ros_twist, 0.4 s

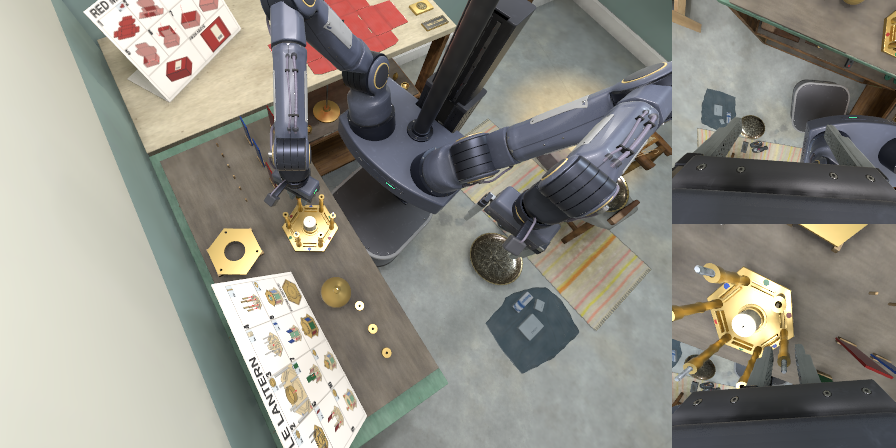R 454 -73 113, 0 0 -100, 26 -97 0, 28. L 266 341 304, 0 0 -100, 0 -100 0, 110. Base. Camera 662 223 908, -27 -20 -94, -70 71 5

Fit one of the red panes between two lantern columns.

right_twist: {linear: {x: 0.000, y: 0.000, z: 0.035}, angular: {x: 0.00, y: 0.00, z: 0.00}}
right_gripper: {position: 0.028}
left_twist: {linear: {x: 0.000, y: 0.000, z: 0.000}, angular: {x: 0.00, y: 0.00, z: 0.00}}
left_gripper: {position: 0.110}
cmd_vel: {linear: {x: 0.000, y: 0.000}, angular: {z: 0.000}}
